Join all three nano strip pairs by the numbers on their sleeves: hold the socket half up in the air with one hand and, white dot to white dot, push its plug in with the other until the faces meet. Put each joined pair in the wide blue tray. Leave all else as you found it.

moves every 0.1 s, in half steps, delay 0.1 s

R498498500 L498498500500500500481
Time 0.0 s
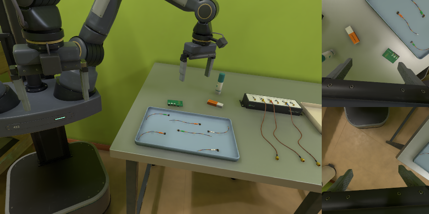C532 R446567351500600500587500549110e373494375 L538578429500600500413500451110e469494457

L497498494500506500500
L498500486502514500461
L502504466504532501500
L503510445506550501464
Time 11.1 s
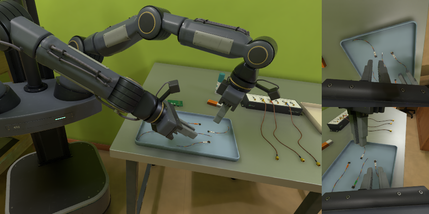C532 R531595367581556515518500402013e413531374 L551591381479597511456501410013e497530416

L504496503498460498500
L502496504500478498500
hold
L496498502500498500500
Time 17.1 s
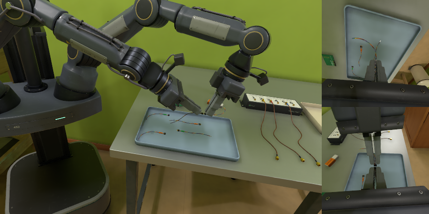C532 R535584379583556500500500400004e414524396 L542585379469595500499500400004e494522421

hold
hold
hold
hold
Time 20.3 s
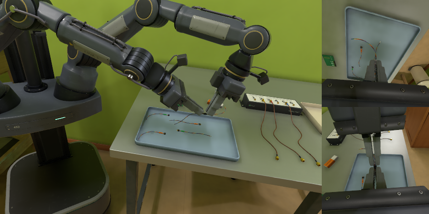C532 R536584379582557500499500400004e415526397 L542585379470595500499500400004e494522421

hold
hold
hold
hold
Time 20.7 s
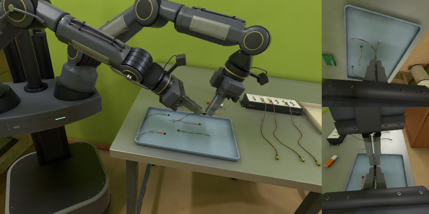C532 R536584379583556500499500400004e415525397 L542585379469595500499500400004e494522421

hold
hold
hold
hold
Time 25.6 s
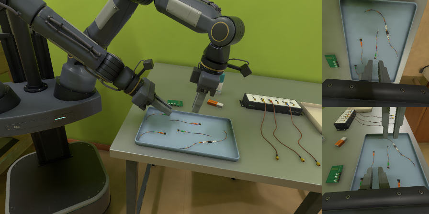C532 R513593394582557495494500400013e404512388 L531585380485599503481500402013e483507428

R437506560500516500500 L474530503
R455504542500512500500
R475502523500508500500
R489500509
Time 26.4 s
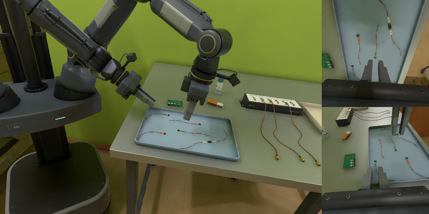C532 R501595405581556486483500401013e400506397 L526590380485599503481500402013e482505429

R528522496 L492536501501504510500
R534524496 L492540503501504510500
R533524494500498498500 L490540503501504508500
R530518494 L490536501501504506500
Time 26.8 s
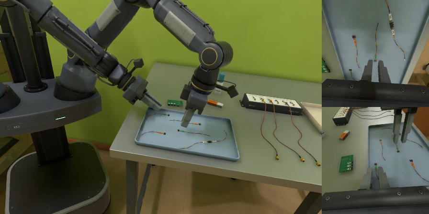C532 R508599404581557486483500401013e404511398 L525598381479598505478500402013e485509427

R522512497 L492526501
R514508500 L494518503
R506508499 L496510502500500500500
L498506500
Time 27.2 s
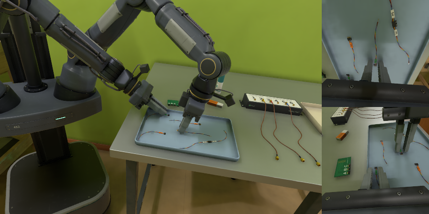C532 R512602403582556487484500401013e408516397 L524603381477597505477500403013e487511426

R498502500
L498500500
hold
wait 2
R496500501500500502487 L498500500500500500487
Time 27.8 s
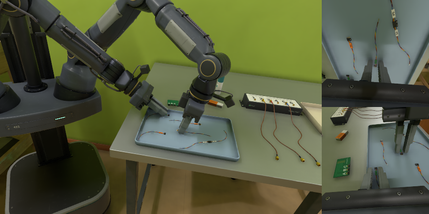C532 R512603403582556487484500401013e409516397 L524604381476597505477500403013e487511426

hold
R498500500500500500500
R498500500
hold
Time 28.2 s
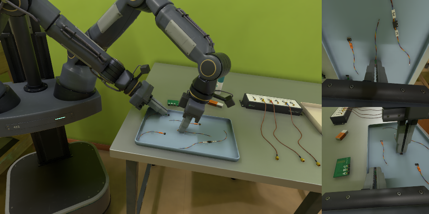C532 R512603403582556487484500401004e409516397 L524604381476597505477500403004e487512426

hold
R498498500 L496498501
R498492500 L496490501
R496480501 L496480501
R496458499e481474527 L498458500
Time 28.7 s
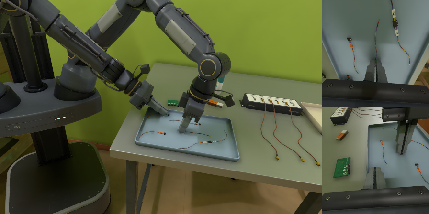C532 R512602403582556487484500401004e409516397 L524603381476597505477500403004e487511426

R487440494500502500500e468462532 L498442500500502500500
R459432475500508500500 L494436497500510500500
R427436449500514500500 L487442494500520500500
R404448428500524500500 L479452493502530500500
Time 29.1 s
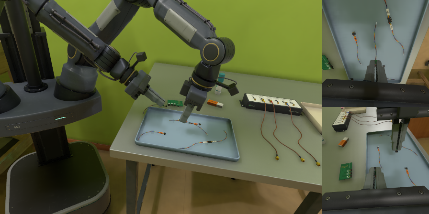C532 R507590400581556484481500402004e402508401 L524592380477597506473500404004e485508428

R405462421500532500500 L475464493502534500500
R452478444498536500500e475480527 L471476498500532500500
R513490476498536500500 L472484504500524500500
R553498501498528500500 L473492509
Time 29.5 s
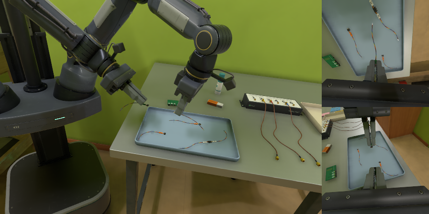C532 R494584387576556467461500408004e390499399 L519586379479597512452500412004e482506428

R559502505500520500500 L475496509500504500500
R546502498500510500500 L481498508
R529500492 L487498506
R517498492
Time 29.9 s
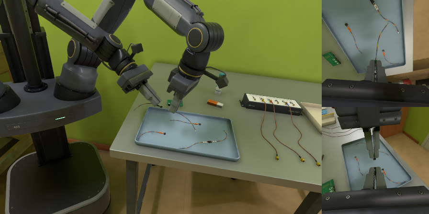C532 R505584387571556458449500414004e399505404 L515586381479597513449500414004e479503430

R507498495
R502496500 L498498502
hold
hold
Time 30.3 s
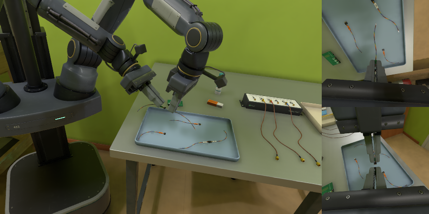C532 R507584386571556458449500414004e401507403 L515585381479597513450500414004e479503431

R498498500
hold
hold
hold
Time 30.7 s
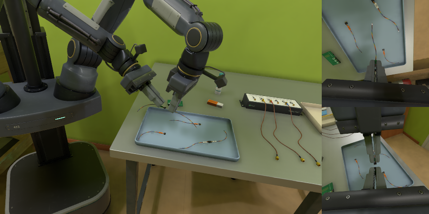C532 R507584386571556458449500414004e401507403 L515585381479597513450500414004e479503431

hold
L494498503498502498500
L492498503498504498500
L490496503498504498500
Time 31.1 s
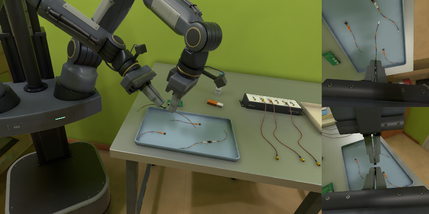C532 R507584386571556458449500414004e401507403 L514585382480597512449500414004e479502431

L492498503498502498500
hold
hold
hold
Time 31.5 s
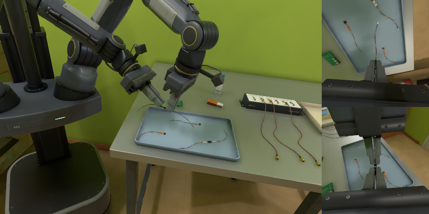C532 R507584386571556458449500414004e401507403 L513585382481597511448499415004e478501433

hold
hold
hold
L496496502
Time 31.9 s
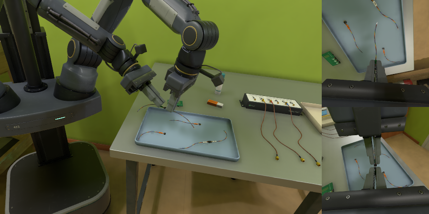C532 R507584386571556458449500414004e401507403 L513585382481597511448499415004e478501433

hold
hold
L496498501
hold
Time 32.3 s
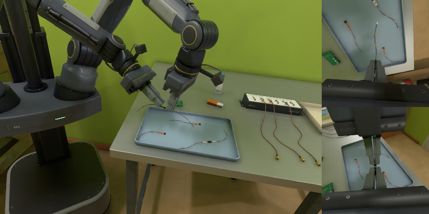C532 R507584386571556458449500414004e401507403 L513585382481597511448499415004e478501433

hold
L496498502
hold
hold
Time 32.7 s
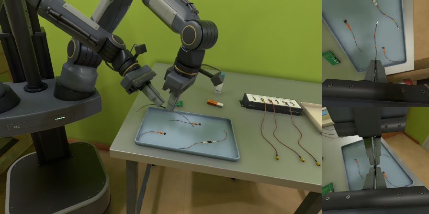C532 R507584386571556458450500414004e401507403 L513585382481597511448499415004e478501433

hold
L494498503
L490498503
L489498505
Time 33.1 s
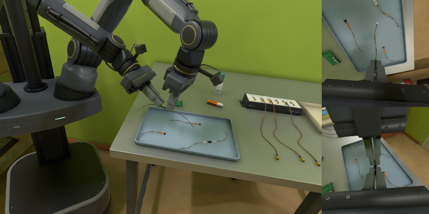C532 R507584386571556458450500414004e401507403 L513585383481598511448499415004e478501433

L485498508
L483498508
L483498508
L483498508
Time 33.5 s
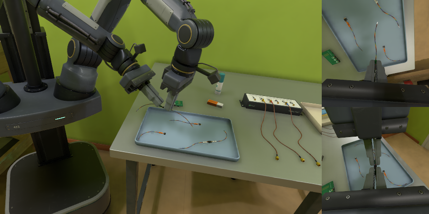C532 R506584387571557458450500414004e400506403 L512585383482598510448499415004e476500435

L483498508
hold
hold
hold
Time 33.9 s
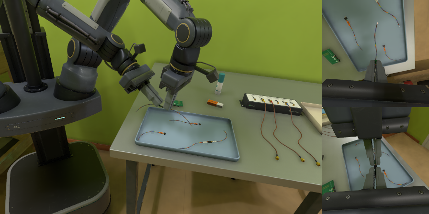C532 R506584387571557459450500414004e400506403 L511585384483598510448499415004e476499436

L492500503
L498500498
L503500496
L505500495
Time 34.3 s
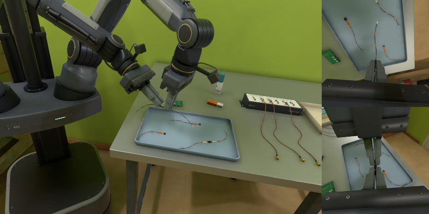C532 R506584386571557458450500414004e400507402 L512585383481598510448499415004e476500435

hold
hold
hold
hold
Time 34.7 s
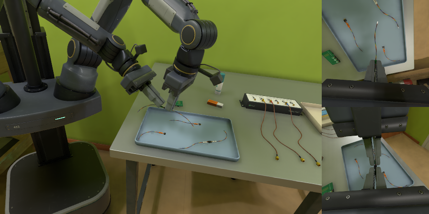C532 R507584386571556458450500414004e401507403 L512585383480597511448499415004e477501433

L498500500500500500510
L498500500500500500509
hold
hold
L498498500
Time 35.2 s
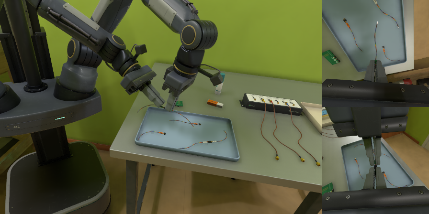C532 R507584386571556458449500414004e401507403 L512585383480597511448499415011e478501433

L498492500
L500486500502500498500
L502472500502502498500
L502460498
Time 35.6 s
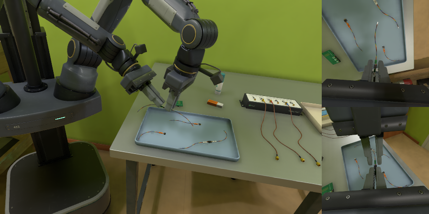C532 R507584386571556458449500414004e401507403 L513584383481597511448500415013e477501433

R502506502 L504458499500512502500
R510516503502500502500 L508464503502528502500
R525534507502500504500 L513476510504550503500
R539550509502498504500 L516486514505570505500
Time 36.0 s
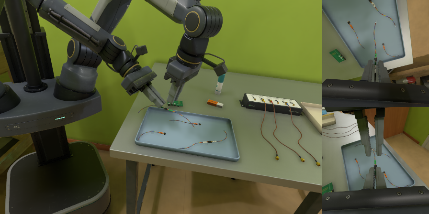C532 R508586386571557458449500414004e402508403 L514577383481597514440500420013e477500433

R542560511502498504500 L518494518507578505500
R533558508502498504500 L518496516506576503500
R517544506 L513498510504560501500
R506534501 L509498509504542501500
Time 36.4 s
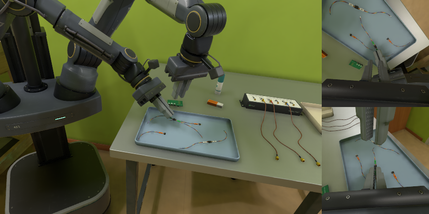C532 R516597388569560460450500413004e410518402 L518575385488596526409500459013e478502431

R500518500 L503498506502520500500
R498512500 L498498502502508500500
hold
hold
